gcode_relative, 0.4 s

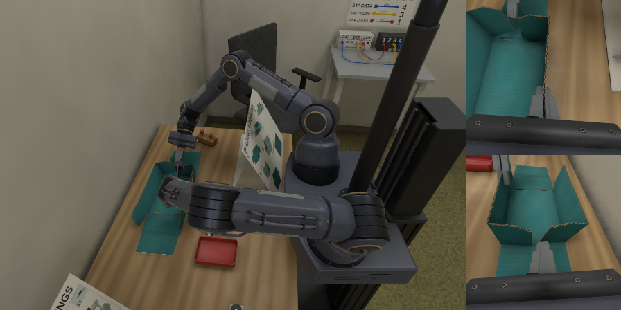R 569 -294 47, 22 76 -61, 98 -14 17, 0. L 510 -111 56, -5 -59 -81, -99 12 -2, 2. Base. Camera 350 606 904, -1 -74 -67, -100 1 0

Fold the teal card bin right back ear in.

T1 G91 G1 X-3.0 Y-2.1 Z18.1 A-0.9 B0.5 C0.0 S36.0
T2 G91 G1 X0.0 Y0.0 Z0.0 A0.0 B0.0 C0.0 S0.2
